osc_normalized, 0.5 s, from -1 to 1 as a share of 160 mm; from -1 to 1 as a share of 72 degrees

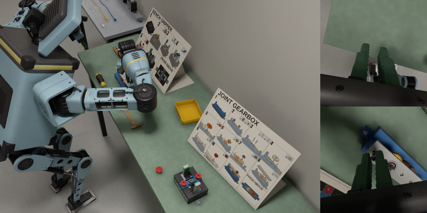R 445 -198 98, 0 1 -100, -65 76 1, 8. L 427 195 115, 30 -5 -95, -16 -99 0, 15. Base. Camera -233 -1180 1184, 45 50 -74, 74 -67 0

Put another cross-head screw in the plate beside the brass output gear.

[-0.002, -0.003, -0.014, 0.000, 0.000, 0.000, 1.00, 0.000, 0.000, 0.000, 0.000, 0.000, 0.000, 0.72, 0.000, 0.000, 0.000]
